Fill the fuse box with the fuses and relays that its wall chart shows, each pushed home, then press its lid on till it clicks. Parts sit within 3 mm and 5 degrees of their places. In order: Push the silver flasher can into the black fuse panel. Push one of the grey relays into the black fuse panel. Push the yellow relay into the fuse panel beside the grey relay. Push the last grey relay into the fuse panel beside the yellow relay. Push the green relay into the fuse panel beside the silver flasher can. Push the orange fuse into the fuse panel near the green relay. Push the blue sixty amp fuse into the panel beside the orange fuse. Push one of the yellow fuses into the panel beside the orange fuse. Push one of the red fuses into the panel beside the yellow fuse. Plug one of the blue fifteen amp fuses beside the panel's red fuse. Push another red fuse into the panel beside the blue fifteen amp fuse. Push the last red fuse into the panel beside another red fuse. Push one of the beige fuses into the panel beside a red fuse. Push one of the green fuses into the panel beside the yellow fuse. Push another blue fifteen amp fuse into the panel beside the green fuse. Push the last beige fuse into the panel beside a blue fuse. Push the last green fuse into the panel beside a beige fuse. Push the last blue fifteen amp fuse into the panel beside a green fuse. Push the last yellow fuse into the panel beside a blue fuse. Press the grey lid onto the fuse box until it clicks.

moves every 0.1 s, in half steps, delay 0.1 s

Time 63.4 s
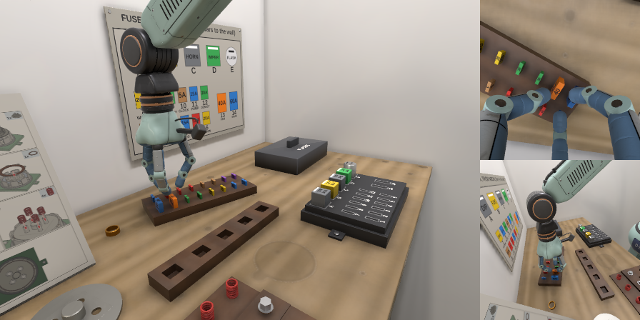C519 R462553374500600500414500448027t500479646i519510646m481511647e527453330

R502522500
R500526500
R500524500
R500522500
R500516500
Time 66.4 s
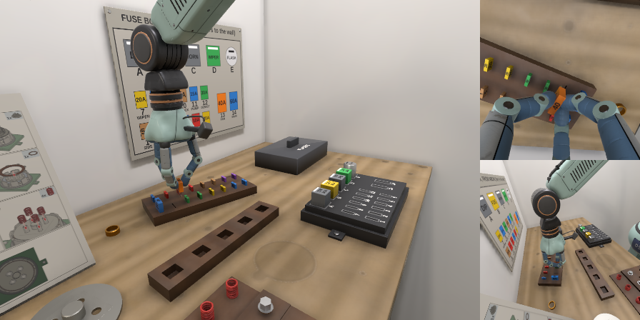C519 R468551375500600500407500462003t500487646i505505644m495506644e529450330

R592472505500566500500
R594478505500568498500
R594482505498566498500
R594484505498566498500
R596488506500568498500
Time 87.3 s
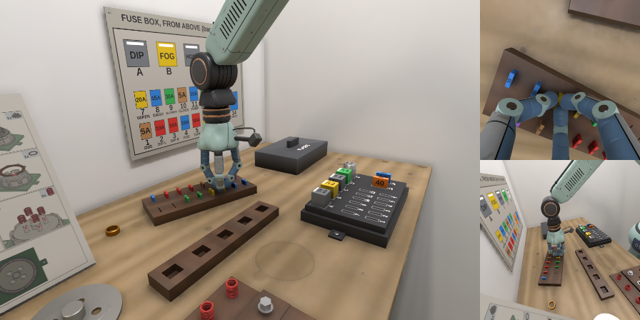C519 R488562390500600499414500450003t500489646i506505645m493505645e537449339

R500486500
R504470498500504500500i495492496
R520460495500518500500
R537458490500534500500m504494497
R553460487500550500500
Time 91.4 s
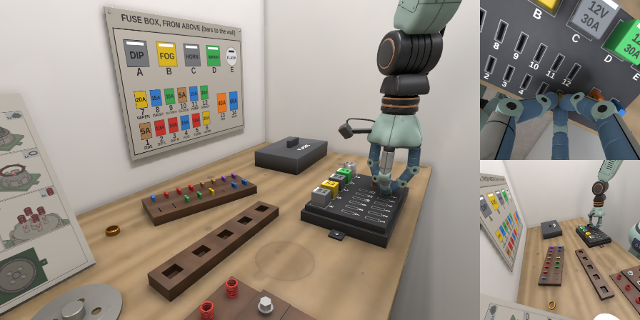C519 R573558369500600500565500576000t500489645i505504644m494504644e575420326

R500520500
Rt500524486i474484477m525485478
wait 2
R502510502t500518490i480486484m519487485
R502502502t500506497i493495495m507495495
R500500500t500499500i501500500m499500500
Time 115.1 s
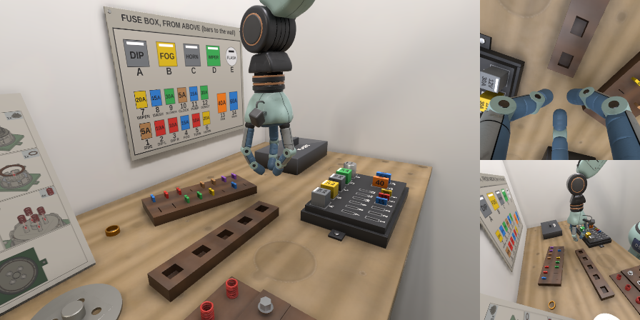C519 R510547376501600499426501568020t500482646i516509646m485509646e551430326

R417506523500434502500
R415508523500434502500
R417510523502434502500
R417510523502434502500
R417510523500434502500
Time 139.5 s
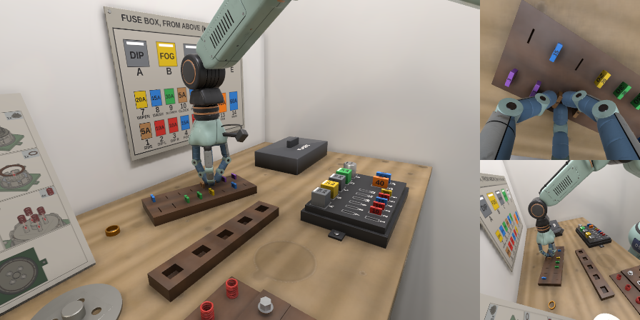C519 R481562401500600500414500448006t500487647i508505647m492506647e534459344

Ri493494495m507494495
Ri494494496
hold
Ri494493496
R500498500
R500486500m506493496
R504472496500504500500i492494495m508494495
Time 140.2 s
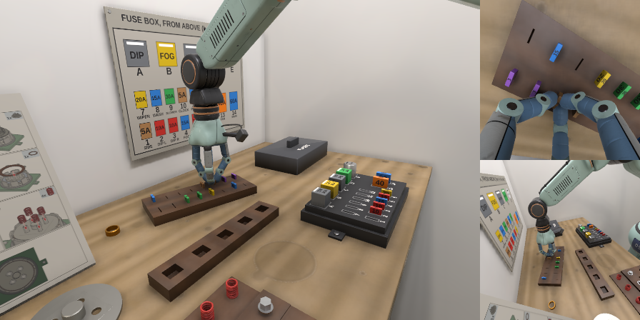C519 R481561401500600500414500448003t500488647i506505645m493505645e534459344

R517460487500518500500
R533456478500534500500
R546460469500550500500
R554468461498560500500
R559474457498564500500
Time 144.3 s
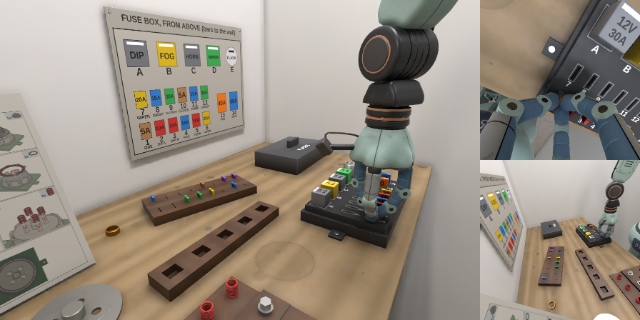C519 R555559348500600500565501576000t500491645i505505645m495505644e569417315

R502510502t500512494i485490490m514490490
R502502502t500500501i499500500m501500500
R500500500t500498500i502501500m499501500
R500500500t500497499i503502500m497502500
R500498500t500494499i506503500m494503500
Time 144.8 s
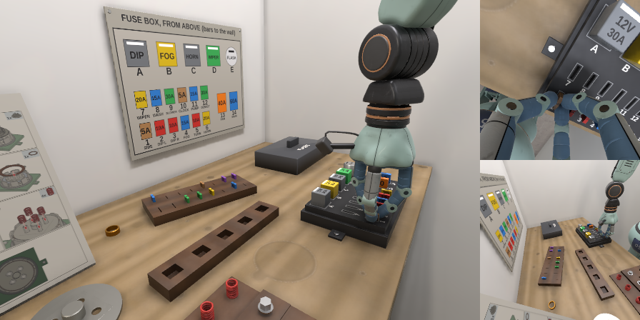C519 R556559348500600500565500576006t500487646i507507646m493507645e569417314

R500494500t500493500i507503501m493502501
R500484500t500496501i507502501m493502501
R496472502500496500500m495501501
R481466509500482500500
R465468516500464500500
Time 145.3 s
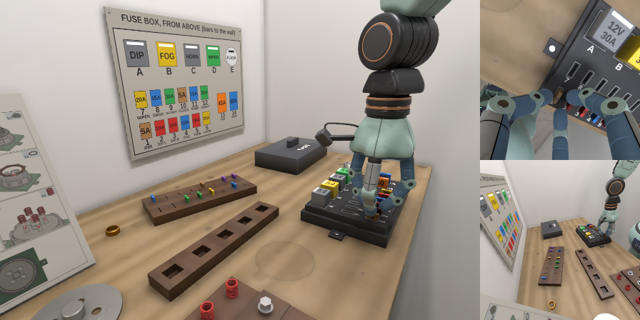C519 R555554348500600500563500578020t500481646i515509646m485509646e571416311

R449474523500450500500
R440480527500440500500
R436486528500436500500
R432488528500434500500
R434492526498434500500
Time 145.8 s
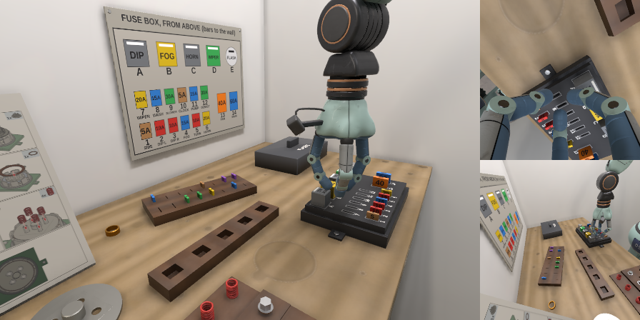C519 R538548356500600500510500599020t500482646i515509646m484509646e567417311

R434494528500434500500
R434496528500434502500
R434496528500434502500
R436498528500434500500
R434498526500434500500
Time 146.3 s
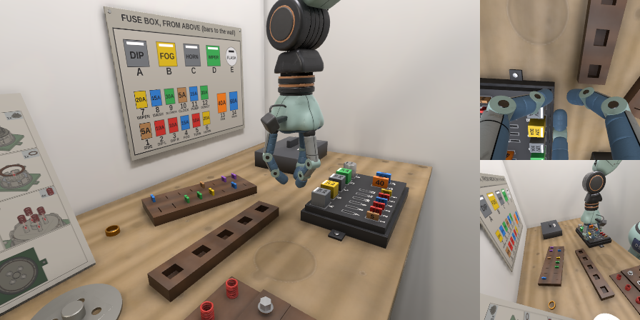C519 R520547363501600500449501586020t500482646i515509646m484509646e559422317

R434500526500434502500
R436500526500434502500
R436502528500434500500
R434504528500436500500
R434506528500434502500
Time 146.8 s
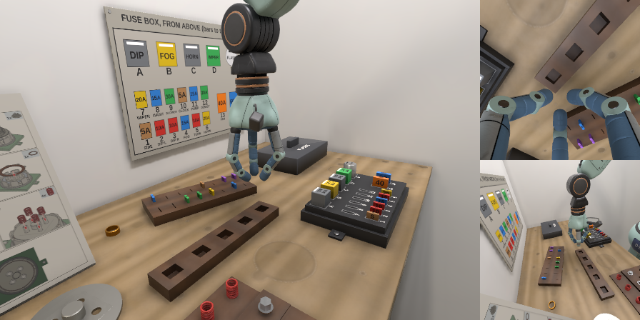C519 R504547370501600499411501546020t500482646i515509646m484509646e552427322

R436506528500434502500
R436506526502434502500
R434508526502434502500
R436512526500436500500
R440516527500440500500
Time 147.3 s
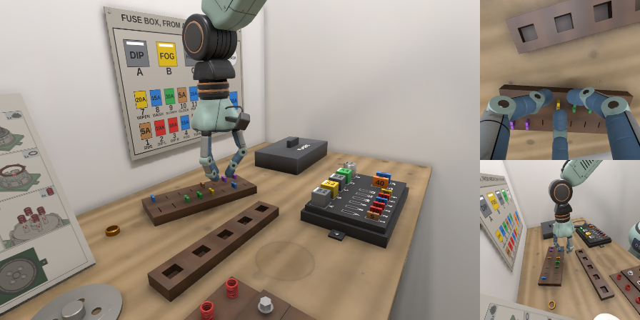C519 R487549377501600499401500486020t500482646i515509646m484509646e541437328

R449520523500448502500
R459522518500458502500
R473524510502472502500
R486524505502486502500
R496514502500494500500
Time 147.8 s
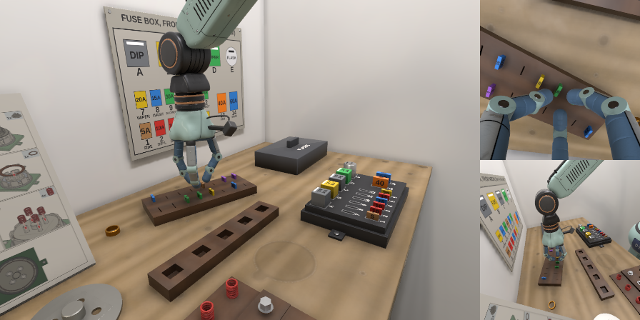C519 R476554382500600499414500449020t500482646i515509646m484509646e533448333

R500504500500498500500
R500500500
hold
hold
R500508500
R500518500
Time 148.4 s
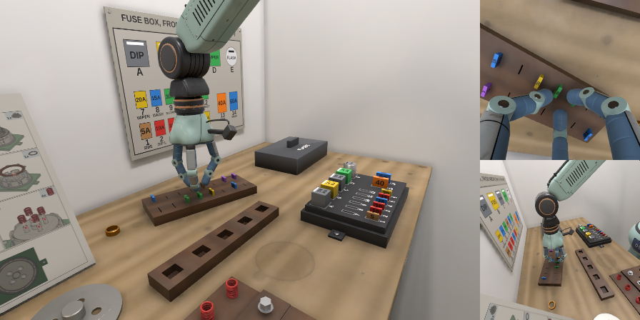C519 R475556382500600499415500448020t500482646i515509646m484509646e533450334

R500522500
R500522500
R500520500
R500514500
R500506500
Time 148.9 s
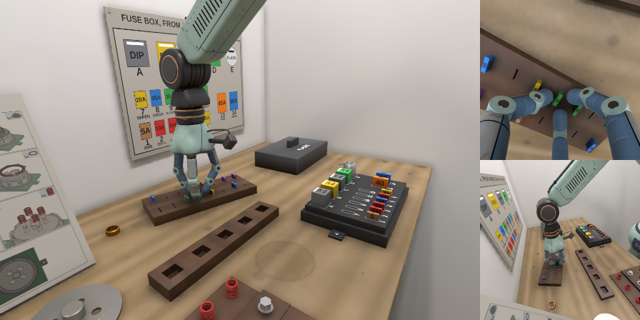C519 R475561382500600499415500448020t500482646i515509646m484509646e531452335

hold
Rt500504500i496497500m503498500
hold
Rt500504500m504498500
Rt500504500i496498500m504498500
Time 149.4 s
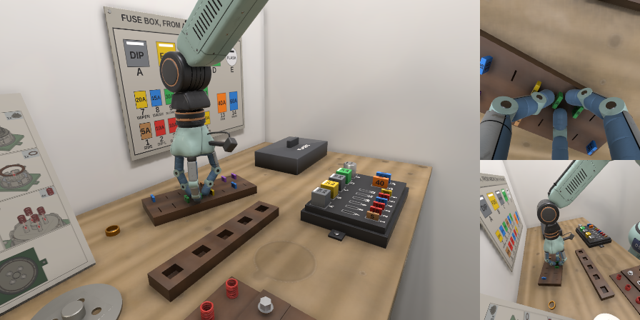C519 R475562382500600499415500448015t500484646i513507647m486508646e531453335

Rt500504500i496498500m504498500
Rt500504500i496498500m504498500
Rt500501500i499499500m501499500
Rt500504498i495497497m504497497
Rt500507496i492494494m507494495
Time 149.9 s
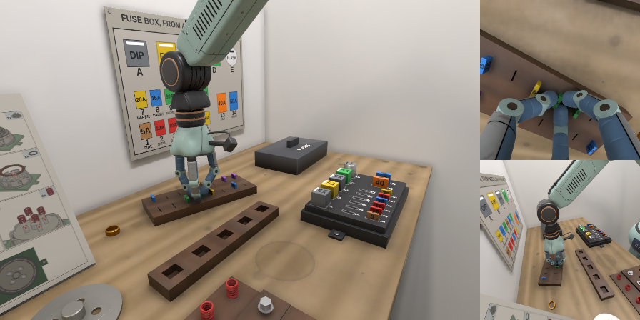C519 R475562382500600499415500448008t500488647i510506647m490507647e531452335

Rt500509495i490493493m509493494
Ri493493495
Ri492494496m508494496
Rm507495496
Ri492494495
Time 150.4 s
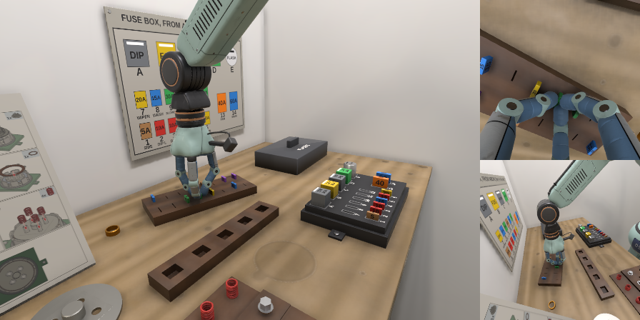C519 R475562382500600499415500448002t500489646i506505645m494505645e531452335

hold
R500498500
R500486500500502500500m507495495
R504472500500506500500
R520460499500518500500
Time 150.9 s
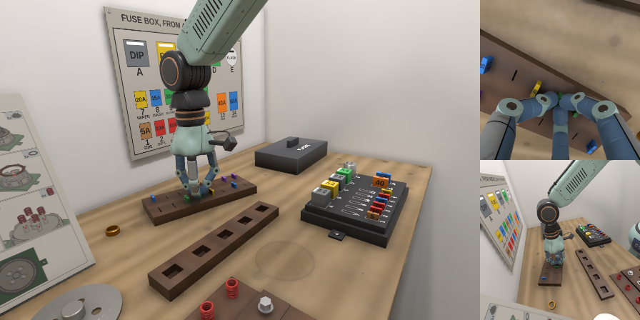C519 R475560382500600499414500449002t500489646i506505645m493505645e532451335

R538458496500534500500
R556460495500550500500i493494495
R568468496500560500500
R572474496500564500500
R572480496500566498500
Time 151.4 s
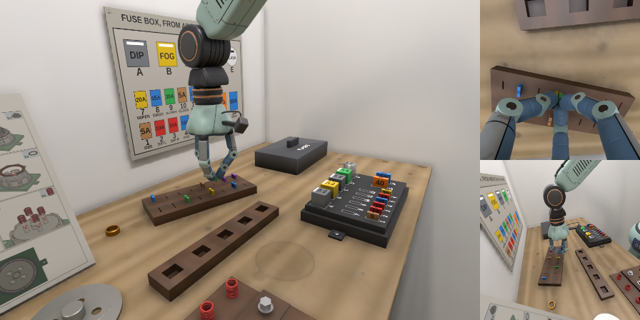C519 R487550381500600500402500482002t500488646i506505645m493505645e540440331

R572484494498566498500
R574486494498566500500
R574488494500566500500
R574490494500566498500
R572492494498566498500
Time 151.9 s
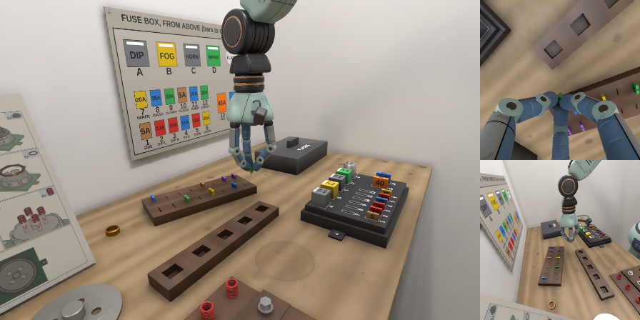C519 R507546380499600500410499543002t500488646i506505645m493505645e551430327

R574494494498568500500
R572496496500566500500
R574496496500566498500
R574498494500566498500
R574502494500566498500
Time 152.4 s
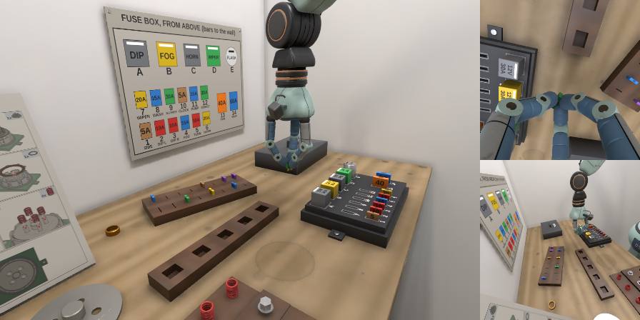C519 R529544378500600500458500591002t500488646i506505645m493505645e563423323

R574504494498566500500
R574504494500566500500
R574506494500566498500
R572510494500564498500
R572516494500564498500
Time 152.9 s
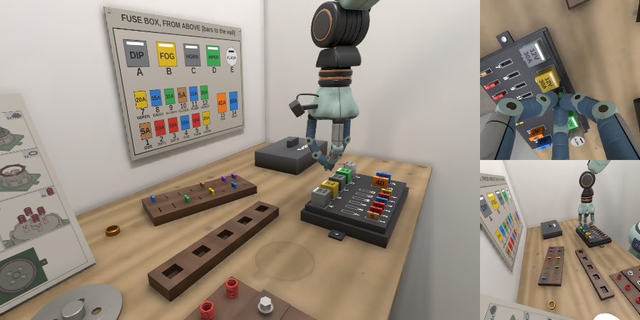C519 R549546377500600500519500598002t500488646i506505645m493505645e570419321

R568520494500562500500
R558528495500554500500
R546532497500542498500
R526532498500524498500
R512526499500510498500
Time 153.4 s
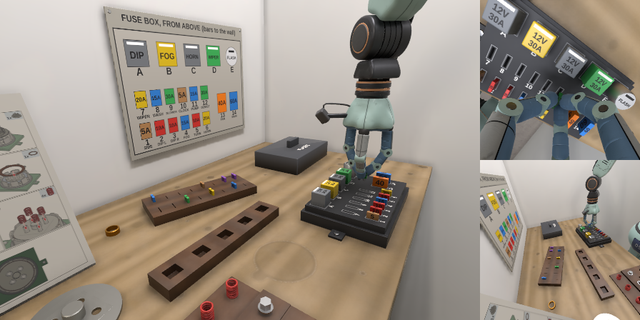C519 R564552376499600500561501579002t500488646i506505645m493505645e573420324

R504514500
R500506500
hold
hold
R500504500t500511495i490492493m510493494
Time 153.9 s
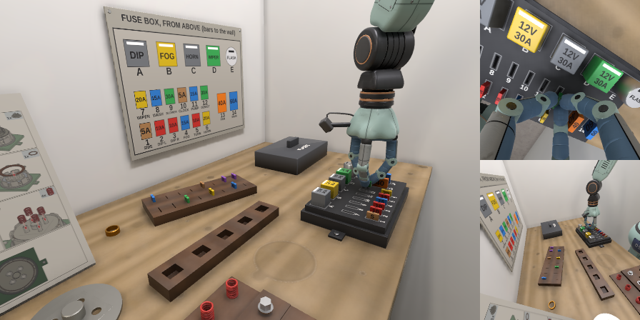C519 R565555375500600500564500576002t500488646i506505645m493505645e572421327

R500508502500502500500t500519489i481487484m519488485
R500510502t500525484i474483476m526484477
R500510500i474483476
R500514500
R500518502
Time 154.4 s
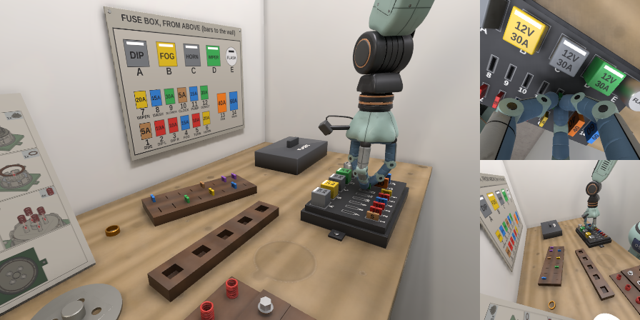C519 R565557376500600500565500576000t500490646i505505644m495505644e572422328

R500522502
R500526500
R502522500
hold
hold
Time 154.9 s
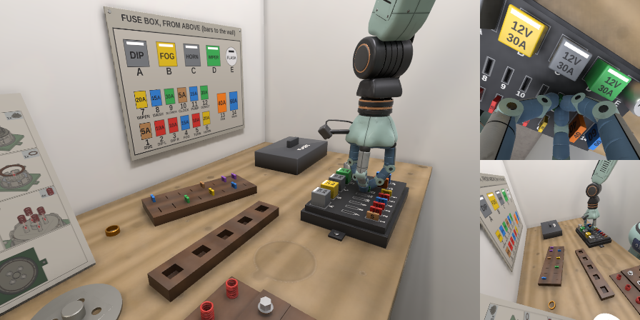C519 R565559376500600500565500576000t500490645i505505644m495505644e571423330

R502510500t500512493i486491490m514491490
R502502500t500499500i499500500m501500500
R502500500t500498500i501501500m498501500
R500500500500500500500t500497500i503502500m497502500
R500498500t500497499i503502499m497502499
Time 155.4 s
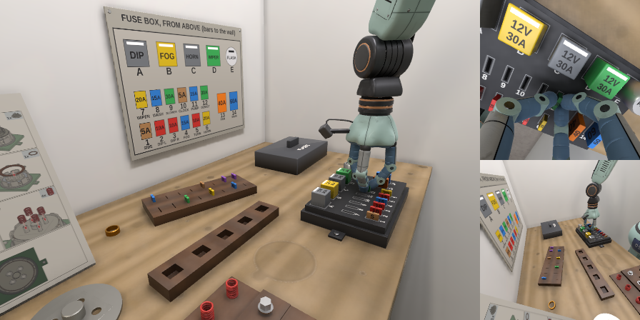C519 R565559376500600500565500576006t500487645i507506645m492507644e572423329

R500494500
R500482500t500499500i504502500m498501500
R498470502500496500500t500498501i505502502m496501502
R486462505500482500500i505501502m495501502
R469462508500466500500t500498501i504501502m495501502
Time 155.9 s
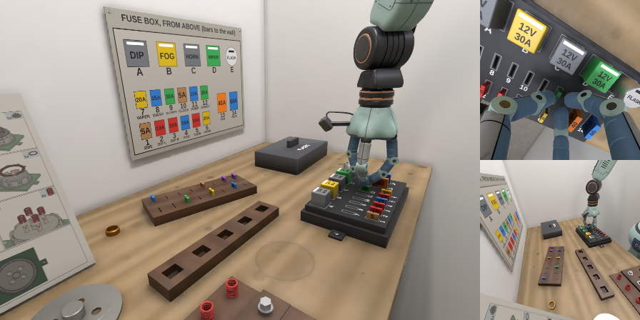C519 R564553376500600500561500580015t500484645i512509645m488508645e573420325

R455466511500452500500t500498501i503500501
R447476513498442500500
R443484515498436500500
R443490515500434500500
R443494515500434502500
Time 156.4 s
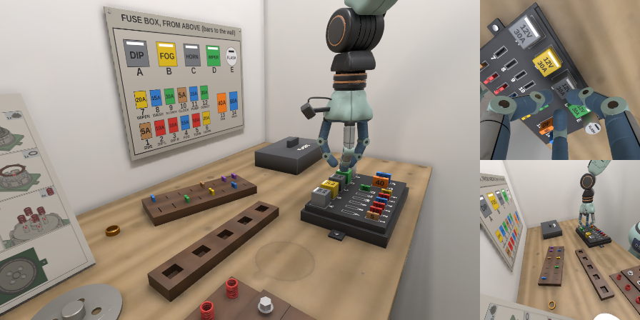C519 R552547379500600499517501598019t500482646i515509646m485509646e570420323

R441496515500434502500
R441496517500434500500
R443498515500434500500
R443500515500434502500
R443502515500434502500
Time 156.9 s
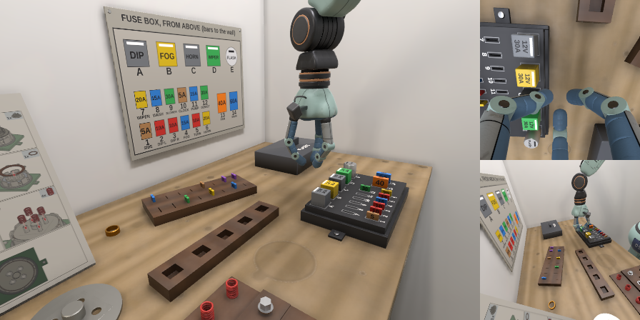C519 R534546384500600499450501587020t500482646i515509646m485509646e563424327

R443504515500436500500
R441506515500434500500
R443506515500434502500
R443506515500434502500
R443506515500434500500
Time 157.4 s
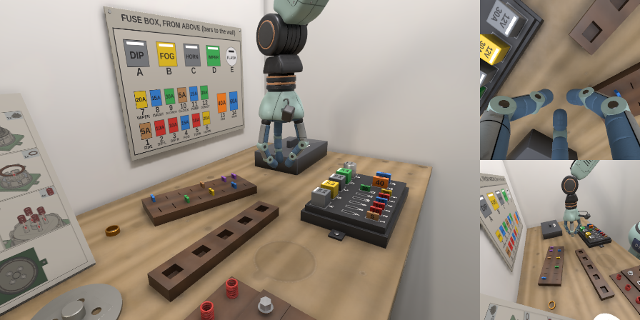C519 R519547388500600499409501541020t500482646i515509646m485509646e555430331

R443508515502434500500
R443512515500434502500
R443512515500436502500
R443514515500436500500
R447516513500440500500
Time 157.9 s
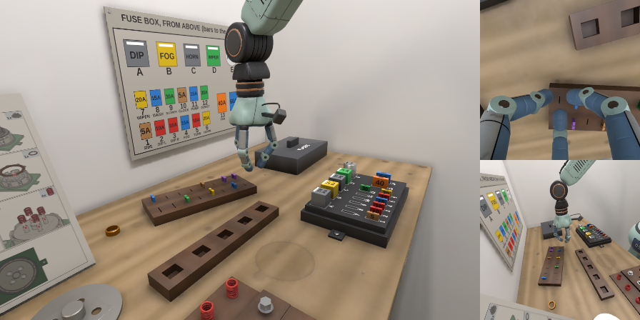C519 R505550391501600499401500487020t500482646i515509646m485509646e549436335

R453516511500448502500
R463518510502458502500
R476520505502470502500
R486520501500484500500
R494512502500494500500
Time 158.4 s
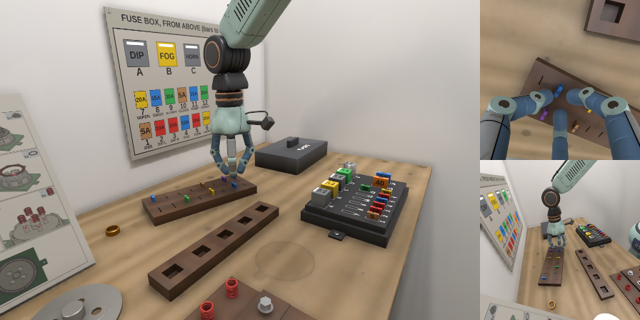C519 R495555394501600499414500449020t500482646i515509646m485509646e541445339

hold
hold
hold
R500510500
R500518500
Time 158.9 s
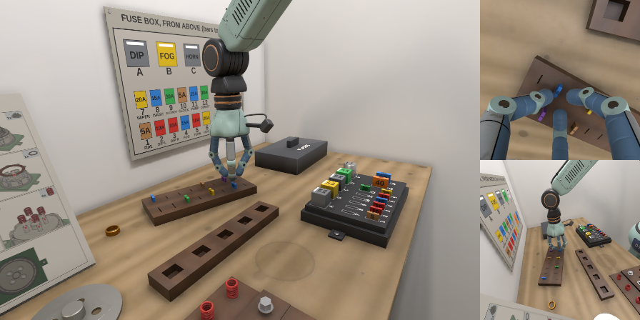C519 R494556394500600499414500448020t500482646i515509646m485509646e541445339

R500522500500498500500
R500522500
R500518500
R500514500
hold
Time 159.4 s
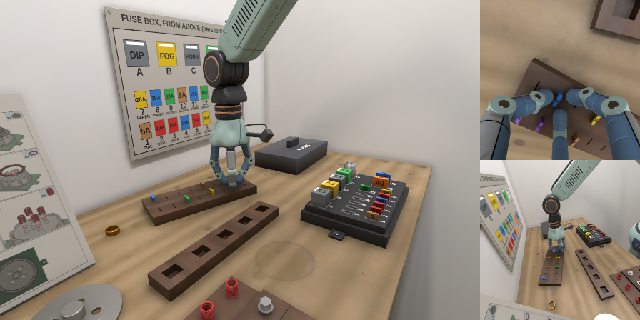C519 R494561394500600499415500448020t500482646i515509646m485509646e540448341

hold
R500500500t500504500i496498500m503498500
hold
Rt500505500i496498500m503498500
Rt500504500i496498500m503498500
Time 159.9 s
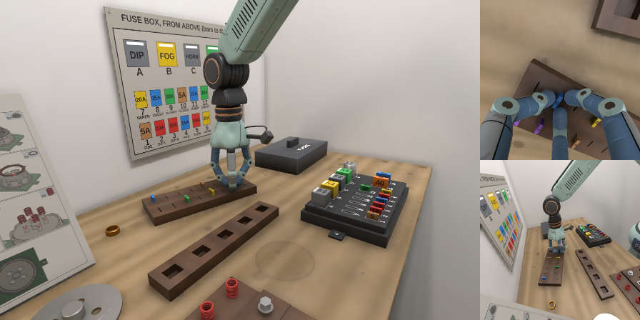C519 R494562394500600499415500448013t500485646i512507646m487507646e540448341

Rt500504500i496498500m503498500
Ri496497500m504498500
Rt500502499i498498499m502499499
Rt500505497i495496496m505497496
Rt500508496i492494494m508494495
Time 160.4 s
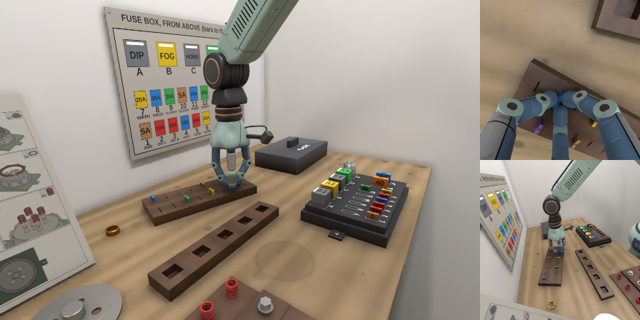C519 R494562394500600499415500448006t500488647i508506646m491506646e540448341

Rt500509495i492494494m508494495
Ri494494496m505494497
Rt500509495m504495497
Rt500509496
Ri495493496m504494497
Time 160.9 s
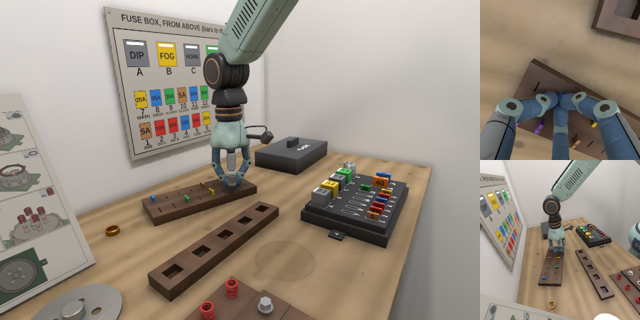C519 R494562394500600499415500448003t500489646i506505645m493505644e540448341

hold
R500498500
R502486500500502500500
R506474498500508500500
R518470493500522500500t500509496i492495495m507495496
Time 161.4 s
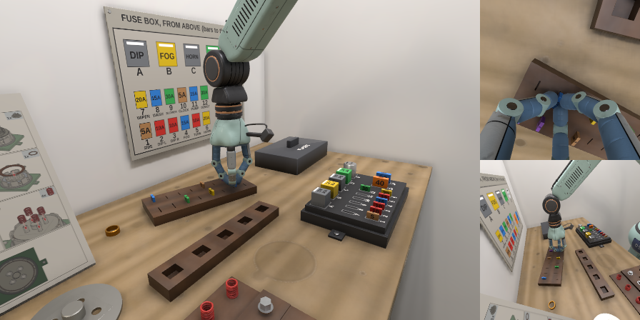C519 R495560394500600499414500449003t500488646i507505645m493505644e540448340

R531470490500538500500
R543472484500552500500
R551474483500562500500
R555476483500566500500
R555480483498566500500
